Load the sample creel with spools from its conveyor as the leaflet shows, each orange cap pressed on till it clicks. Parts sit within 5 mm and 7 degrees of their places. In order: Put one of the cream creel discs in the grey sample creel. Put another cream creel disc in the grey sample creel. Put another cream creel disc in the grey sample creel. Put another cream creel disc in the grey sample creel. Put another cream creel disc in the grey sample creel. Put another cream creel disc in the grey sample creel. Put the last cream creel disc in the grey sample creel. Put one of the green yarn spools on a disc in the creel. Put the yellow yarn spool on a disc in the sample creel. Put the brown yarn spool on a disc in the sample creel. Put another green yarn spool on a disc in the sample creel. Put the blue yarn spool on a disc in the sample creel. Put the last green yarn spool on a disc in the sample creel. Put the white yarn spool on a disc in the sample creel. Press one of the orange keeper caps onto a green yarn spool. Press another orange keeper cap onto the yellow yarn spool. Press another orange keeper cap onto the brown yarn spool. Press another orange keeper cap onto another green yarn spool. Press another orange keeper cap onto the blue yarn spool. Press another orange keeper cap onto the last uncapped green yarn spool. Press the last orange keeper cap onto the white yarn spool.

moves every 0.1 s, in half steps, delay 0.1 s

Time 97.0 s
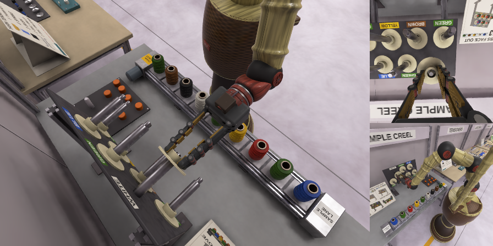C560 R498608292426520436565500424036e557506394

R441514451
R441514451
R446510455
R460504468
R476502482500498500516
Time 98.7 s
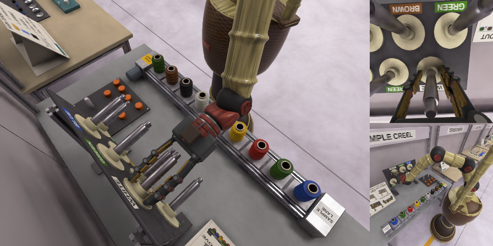C560 R480613276426521436566500424052e547517386

hold
hold
hold
R526488524
R552480547
R577472569
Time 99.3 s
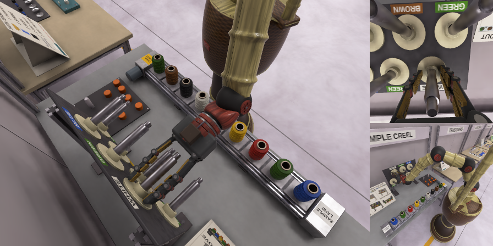C560 R481613277426521436566500424052e547516387

R585472577
R589472579
R583476581502500500525
R555492593512496496500
R523510608524492494500
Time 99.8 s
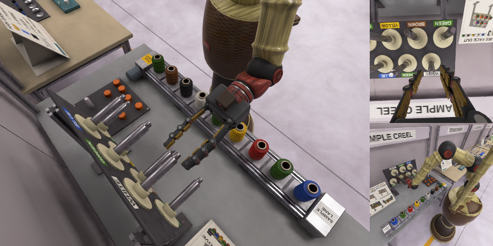C560 R502607295427521435566500425052e559503397

R495524616532490490500
R483530620534490488500
R477534618532490488500
R475536616532492486500
R473538614532492484500
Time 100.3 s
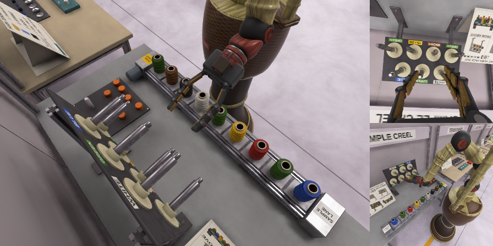C560 R502613323435542437573513433077e556490414

R473536614530494482500
R471538616528496482500
R471536616526496480500
R469538616526498478500
R469538614524500476500
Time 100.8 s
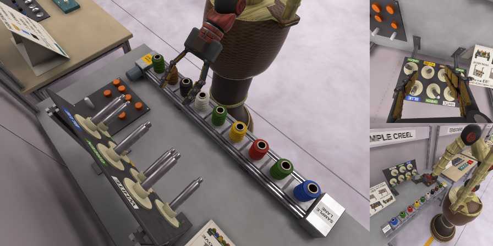C560 R494623351447565446580517442077e549483429

R469538612522502476500
R469538614522502476500
R469538614522504476500
R469538614520508476500
R467538612522512478500
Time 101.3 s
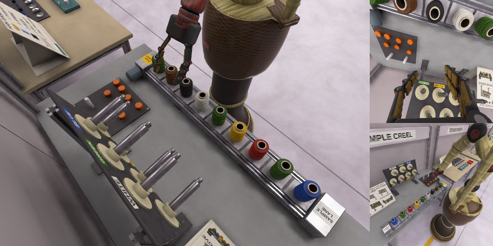C560 R486633379463584461583511445077e541481441

R465540612524516480500
R465542614524518480500
R463540616522518478500
R463540618520518476500e438522517
R463542618518518476500
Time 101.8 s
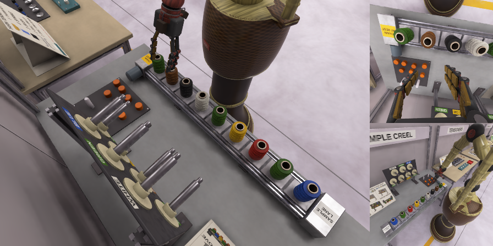C560 R478644405476595482577508437077e530483444

R465544618516520476500
R467542610516520476500
R473538592514516478500
R481532570510512482500
R492518540
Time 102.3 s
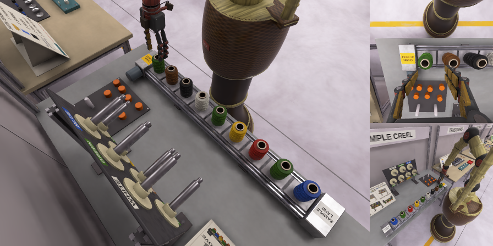C560 R470655432496600497568500427077e513490450

R500506516504504498500
hold
hold
hold
hold
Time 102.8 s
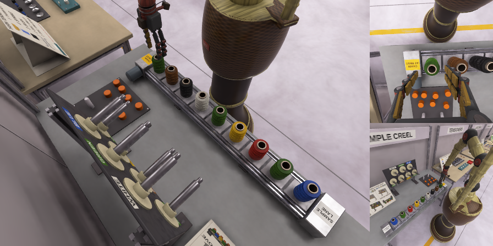C560 R469658437500600500565500424077e509493451

hold
R498498500
hold
hold
hold
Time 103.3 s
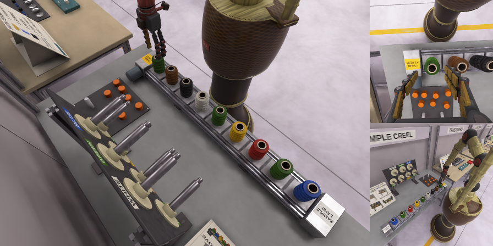C560 R468658437500600500565500424077e509493451

R506518502
R508536502
R508548504
R500544502
R502546502
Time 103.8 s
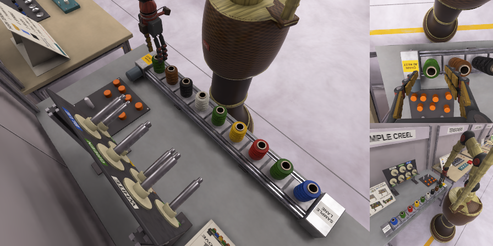C560 R469664437500600500565500424077e505497449

R502544502
R502540502
R502534502
R502520502
hold
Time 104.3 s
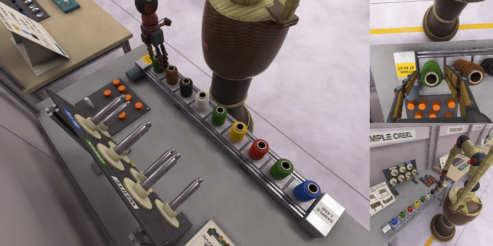C560 R469676437500600500565500424077e497506447

hold
R502496502498500500464
hold
hold
hold
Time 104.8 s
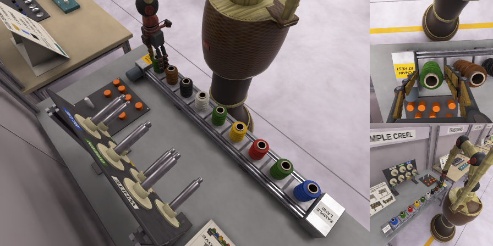C560 R469677437500600499565499424077e497507447

hold
hold
hold
hold
hold
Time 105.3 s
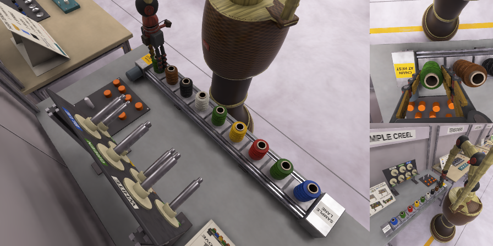C560 R469677437500600499565499424055e497507447

hold
R502492502
R502468502
R502442502
R500430502
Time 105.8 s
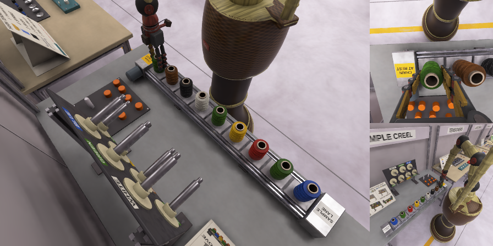C560 R469675437500600499565499424055e498505447

R502436504
R502460502
R500482502
hold
hold
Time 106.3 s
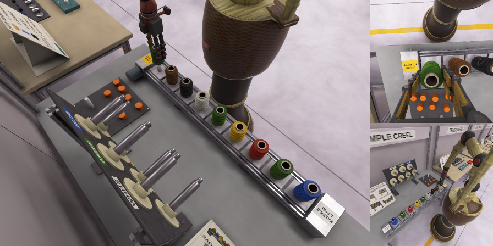C560 R469663437500600499565499424055e505496450

R502498502
hold
R504496502
R506496502
hold
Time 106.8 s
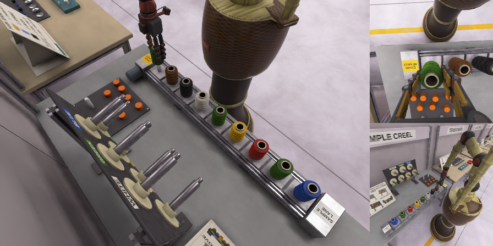C560 R469663437500600499565499424055e505496450

hold
hold
R502478494498500510500
R502458482494500520500
R504444464488498530500
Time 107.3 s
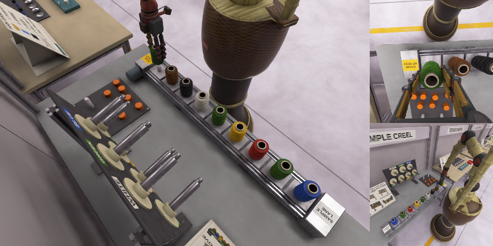C560 R469661436496600498565501424055e507495450

R507444450486498532500
R503446438484496534500
R501450432482494532500e544476486
R503456430480494532500e536480484
R505458426478494532500e534488484
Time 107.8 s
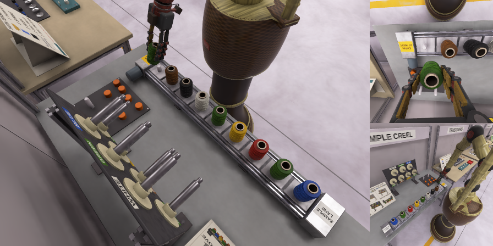C560 R470648422469594485566510426055e523486450

R507462426476494532500e532500482
R505460426476494532500
R507462428476496532500
R505466426474496530500
R505470426474496528500
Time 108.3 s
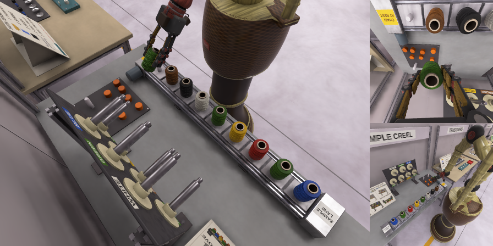C560 R471638402445577466565514426055e532485445

R503470426472496528500
R503472426472496528500
R505476426470496526500
R505480424468496526500
R505482424468496524500
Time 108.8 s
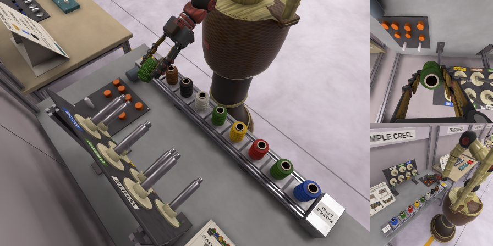C560 R472632383432552449565510424055e533493435

R505486426468496522500
R505490430468496520500
R507496442472498518500
R504498456478498514500
R502498478
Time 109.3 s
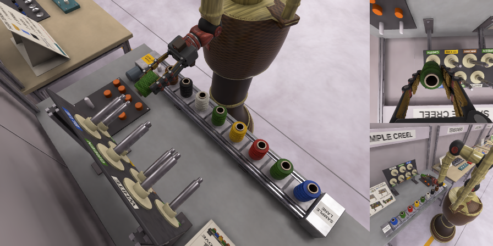C560 R473630365426524437565501424055e532508421

hold
hold
R502496506498500500500
hold
hold
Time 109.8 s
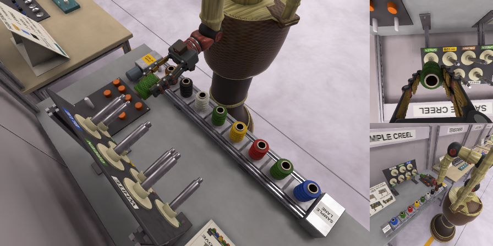C560 R473630363426520436566499425055e532512419

R484500488
R468502478
R462504476
R470504480
R476502482
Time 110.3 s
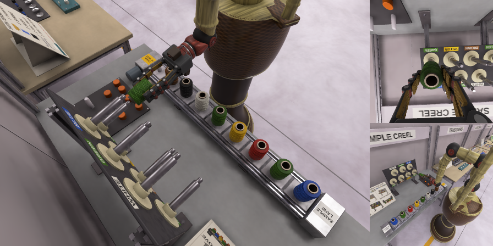C560 R467632358426520436566500425055e529514418

R478502482
R474504478
R466506474
R456508464
R448510457
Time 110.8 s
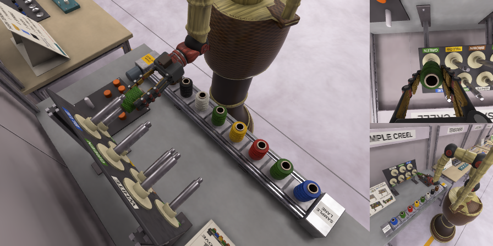C560 R460634352426520436566500425055e525517415

R446510457
R452510461
R466504474
R482500484500500500516
R494496496
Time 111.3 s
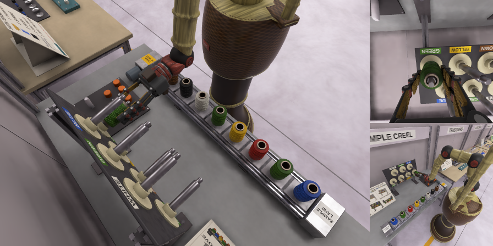C560 R448637341426520436566500424055e520523412

hold
hold
hold
hold
hold
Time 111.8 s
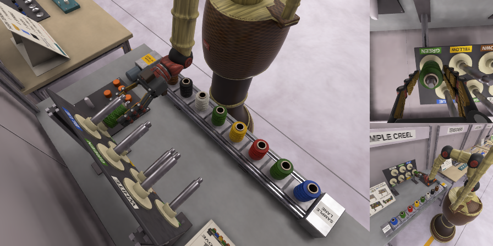C560 R447637341426520436566500424071e519523411

hold
hold
hold
R500496504
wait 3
R524490522
R548482545
R571476565
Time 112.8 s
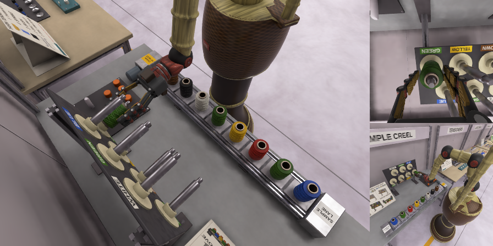C560 R448637342426520436566500424071e520522412

R581474569500500500506
R585484555504496488500
R582494533508492476500
R580502511512490468500
R580510499514488466500
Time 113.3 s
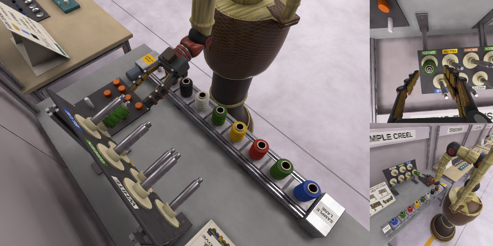C560 R468633355430528435567497426071e529511419

R582514493514488464500
R582514493516490464500
R584514491516490464500
R584514489518490464500
R582518489520490464500
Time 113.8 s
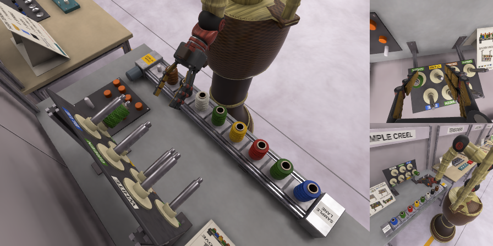C560 R488637354448555435571485431077e539498424

R582518487520490466500
R584518487522490466500
R584518487524492466500
R584518487528494470500
R586520485530496472500
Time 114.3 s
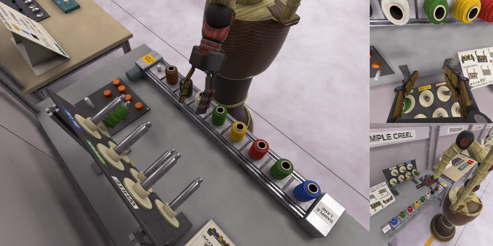C560 R509643350472578445570478433077e545491424

R588520483532498474500
R588522485534500476500
R590524485534500480500
R592526483536500482500
R594526483538500486500
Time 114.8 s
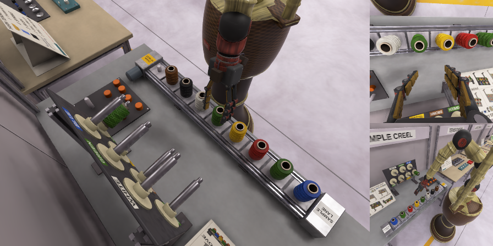C560 R530649346491595469567483428077e550491415

R590526485536500486500
R572524489530500490500
R554520495524500492500
R530512500514500496500
hold
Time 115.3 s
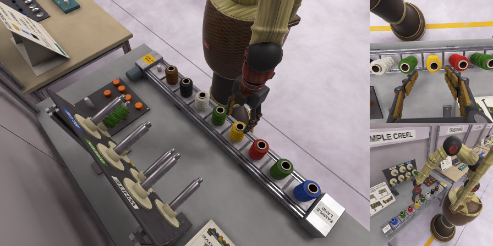C560 R550656343499600498566499425077e558498401

hold
hold
hold
hold
hold
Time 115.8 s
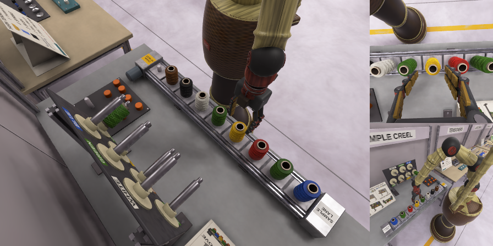C560 R551657343500600500566500425077e558499400

R502498500
R502498500
hold
hold
hold
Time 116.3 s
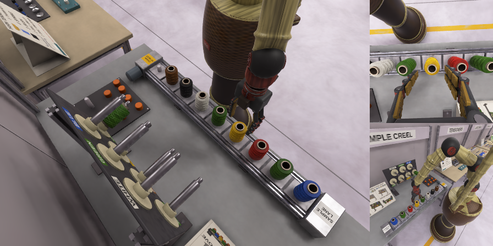C560 R551657342500600500566500425077e558500399

R504516502
R506534500
R506548500
R504544498
R502544504
R500544504
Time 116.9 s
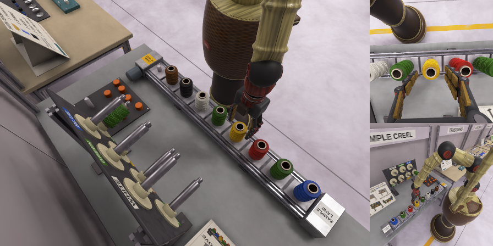C560 R552666341500600500566500425077e558506394

R500540504
R502536504
R502520502
hold
hold
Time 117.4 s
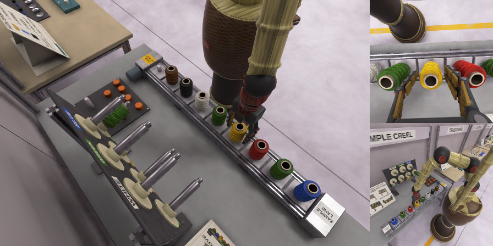C560 R552677342500600500566500425077e558513389

R500494504500500500464
hold
hold
hold
hold
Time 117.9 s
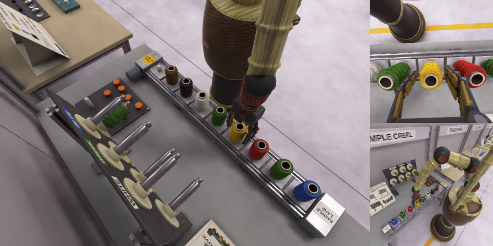C560 R552676342500600500566500425077e557513389

hold
hold
hold
hold
hold
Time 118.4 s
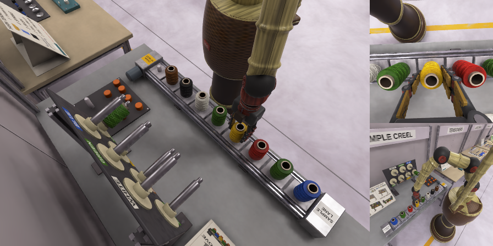C560 R552676342500600500566500425055e557513389

R502492502
R502468502
R502442502
R500428504
R502434504
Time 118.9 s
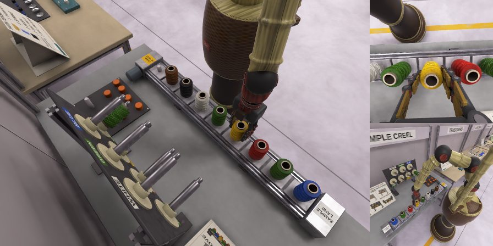C560 R552671341500600500566500425054e558509392

R502458504
hold
R500496500
hold
hold
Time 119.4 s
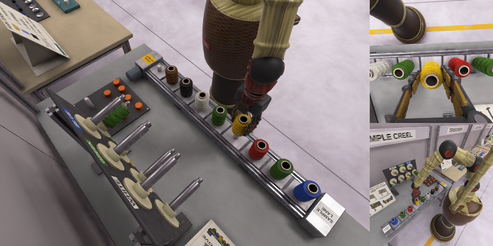C560 R552663342500600500566500425054e558504396

hold
R502494506
R502494508
hold
R500496504
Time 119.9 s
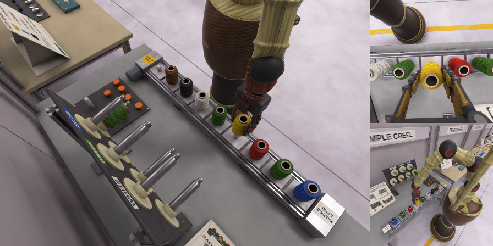C560 R552662342500600500566500425054e558503397

hold
hold
hold
R492480504488498502500
R482464504478494504500
